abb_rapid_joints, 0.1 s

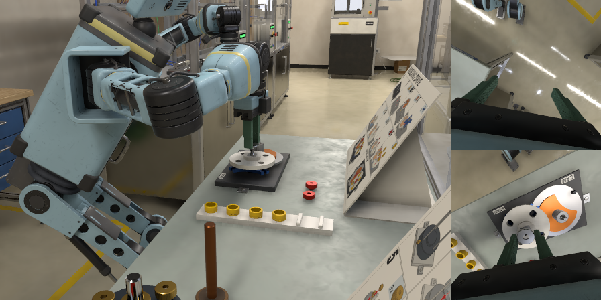R joints 122 63 -77 124 -84 100 -90, 429 -286 96, 1 0 -100, 49 87 1, 34. L joints 150 59 -94 124 -68 99 -114, 406 261 176, 0 1 -100, 0 100 1, 110. Torso joints 308. Base. Camera 310 -1318 422, 5 95 -32, 100 -5 -1
T_ROB_R: MoveAbsJ [122.3,63.4,-76.7,124.1,-83.9,100.0,-89.6], vmax, fine, tool0;
T_ROB_R: g_MoveTo 33.6;
T_ROB_L: MoveAbsJ [150.5,59.2,-94.2,123.6,-68.0,98.6,-114.5], vmax, fine, tool0;
T_ROB_L: g_MoveTo 110.0;
Set_torso [308.4];
Set_base [0.0,0.0,0.0];

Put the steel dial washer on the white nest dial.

T_ROB_R: MoveAbsJ [121.4,63.6,-77.0,124.4,-84.8,99.3,-89.7], vmax, fine, tool0;
T_ROB_R: g_MoveTo 22.9;
